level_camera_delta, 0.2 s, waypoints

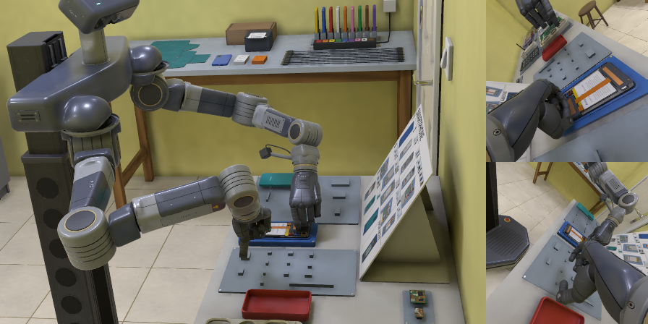R -55 806 1375, 0 100 0, 15 0 99, 28, tips 16 17 107, 16 77 108, 6 44 74, -10 40 66, -21 39 59. L 75 880 1587, 1 100 -2, 15 2 99, 0, tips 17 -39 106, 20 -50 106, 6 -44 68, -10 -40 61, -21 -40 55. Base. Camera 895, -3 40 92, 100 8 0

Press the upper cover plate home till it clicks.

R501500500500500500501t500500500i500500500m500500500r500500500l501500499 L500509500500501501500t504476483i505520484m500500499r499499499l500500500 B500500500
